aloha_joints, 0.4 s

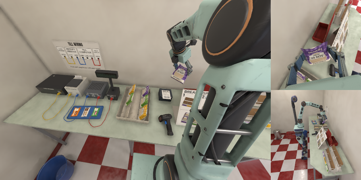R joints -5 14 -4 95 -33 57 67, 578 -115 393, 31 -46 -83, -78 -62 6, 89. Torso joints 436. Base. Camera 1 144 726, 71 8 -70, 12 -99 0
[-0.096, 0.239, -0.074, 1.652, -0.579, 0.992, 1.165, 0.65, 0.436, 0.000, 0.000, 0.000]

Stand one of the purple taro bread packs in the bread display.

[0.004, 0.242, -0.082, 1.594, -0.503, 0.933, 0.920, 0.64, 0.436, 0.000, 0.000, 0.000]
